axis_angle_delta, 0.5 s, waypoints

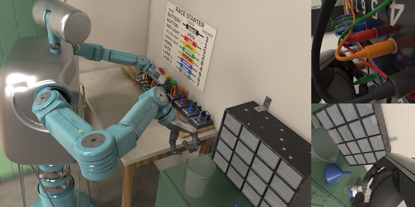R 478 -370 296, 4 -50 -87, 100 9 0, 12, tips 17 28 107, 17 66 108, 7 43 74. L 654 432 65, 79 25 -56, -29 96 1, 0, tips 16 -41 106, 20 -50 108, 6 -45 62. Base. Camera 174 -1030 994, 22 79 -58, 98 -20 9

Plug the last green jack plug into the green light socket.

right position: -0.1 -0.1 0.0; gripper: 1.3; thumb: 0.0 0.0 0.0; index: 0.0 0.1 0.0; middle: 0.0 0.0 0.0
left position: -0.3 -0.2 0.7; rotation: -0.24 -0.95 0.21 1.2; thumb: 0.1 0.2 0.1; index: -0.1 -0.5 0.1; middle: 0.0 0.1 1.2
base: 0.0 0.0 0.0
